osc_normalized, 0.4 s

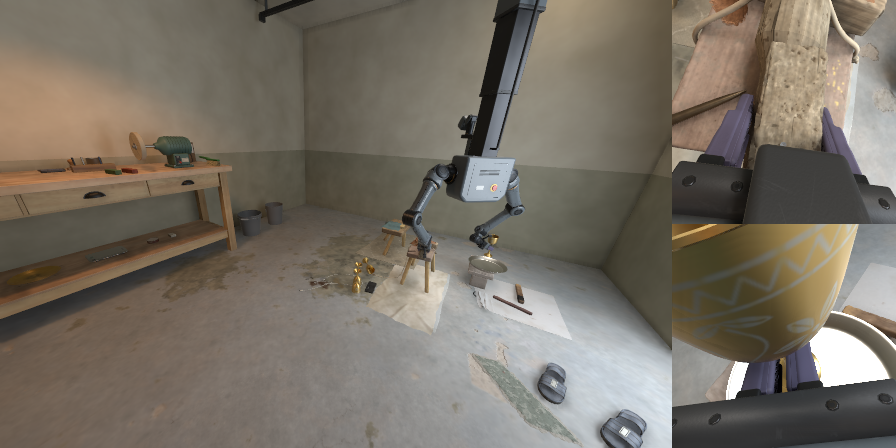R 212 -498 311, 2 -87 -49, -100 1 -6, 11. L 198 139 335, 61 -41 -68, -56 -83 -1, 58. Base. Camera -1270 1116 1156, 92 -16 -36, -16 -99 3

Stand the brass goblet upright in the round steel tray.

[-0.054, -0.042, -0.050, -0.076, 0.081, 0.062, 0.99, 0.003, -0.001, -0.003, 0.005, 0.020, -0.008, -0.02, 0.000, 0.000, 0.000]
